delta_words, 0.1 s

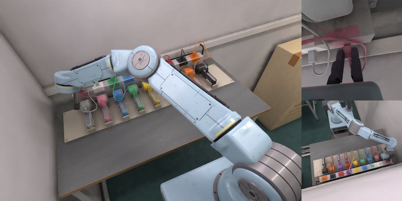R -391 540 602, -25 74 62, -93 0 -37, 15. Base. Camera 640, -6 73 68, 100 8 0

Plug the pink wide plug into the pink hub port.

R down 15 away 2 tipnear 2 tipright 1 close 15 B500500500
